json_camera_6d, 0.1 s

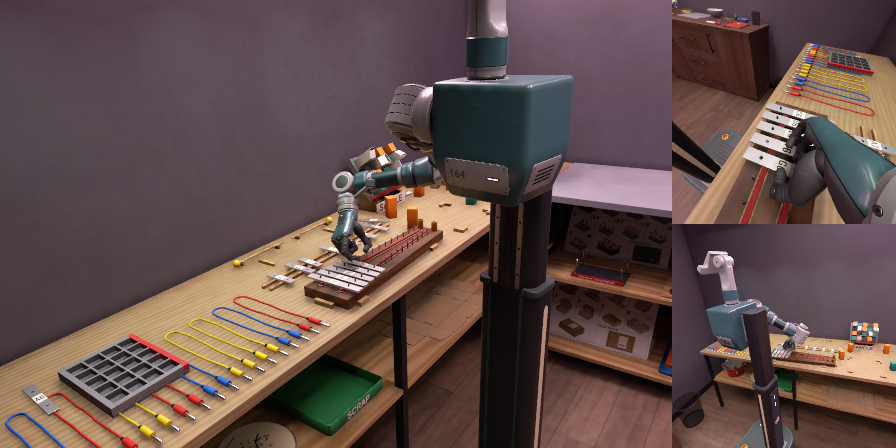R 74 93 1499, 48 87 4, -60 37 -71, 20, tips 17 23 107, 16 73 108, 6 43 71, -10 41 62, -22 40 56. Base. Camera 670, -6 -94 -34
{"arm": {"position": [0.074, 0.093, 1.499], "rotation": [0.634, -0.316, -0.706, -0.603, 0.370, -0.707], "gripper": 0.020, "thumb": [0.017, 0.023, 0.107], "index": [0.016, 0.073, 0.108], "middle": [0.006, 0.043, 0.071], "ring": [-0.010, 0.041, 0.062], "little": [-0.022, 0.040, 0.056]}, "base": [0.000, 0.000, 0.000]}

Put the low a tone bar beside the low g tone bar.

{"arm": {"position": [0.073, 0.086, 1.496], "rotation": [0.632, -0.319, -0.706, -0.603, 0.369, -0.707], "gripper": 0.019, "thumb": [0.017, 0.024, 0.107], "index": [0.016, 0.071, 0.108], "middle": [0.006, 0.044, 0.074], "ring": [-0.010, 0.041, 0.064], "little": [-0.022, 0.040, 0.058]}, "base": [0.000, 0.000, 0.000]}
